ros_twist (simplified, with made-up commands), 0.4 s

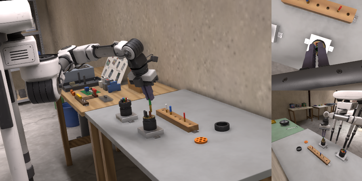R 649 77 1016, 28 19 -94, 58 -82 0, 7. Base. Camera 212 -1230 1408, 27 93 -25, 95 -31 -11

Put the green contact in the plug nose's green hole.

twist: {linear: {x: -0.022, y: -0.004, z: -0.022}, angular: {x: -0.01, y: 0.01, z: 0.01}}
gripper: {position: 0.000}
cmd_vel: {linear: {x: 0.000, y: 0.000}, angular: {z: 0.000}}
